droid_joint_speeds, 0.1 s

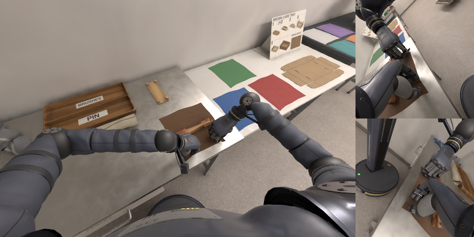R joints 18 48 -26 100 87 -91 -83, 394 -252 875, 0 0 -100, -34 94 0, 17, tips 14 29 124, 21 60 125, 4 60 125, -13 57 122, -27 64 110. L joints 60 18 -98 112 37 -53 34, 344 -102 875, 0 0 -100, -34 94 0, 20, tips 15 -26 125, 21 -60 126, 4 -61 125, -12 -60 122, -28 -62 109. Torso joints 769. Base. Head -9 54. Camera 120 -10 1471, 58 -9 -81, -15 -99 0

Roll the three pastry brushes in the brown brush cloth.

[-0.01, -0.01, -0.01, 0.04, -0.01, 0.01, 0.03, 0.92, 0.004, 0.011, 0.000, 0.000, -0.012, 0.000, 0.000, -0.016, 0.000, 0.000, -0.019, -0.005, 0.002, -0.020, 0.000, 0.00, -0.03, 0.01, -0.02, 0.01, 0.00, 0.00, 0.92, 0.004, -0.019, -0.004, 0.000, 0.023, -0.003, 0.000, 0.015, 0.000, 0.000, 0.020, 0.000, -0.002, 0.014, 0.000, 0.000, 0.000, 0.000, 0.00, 0.00, 0.00]
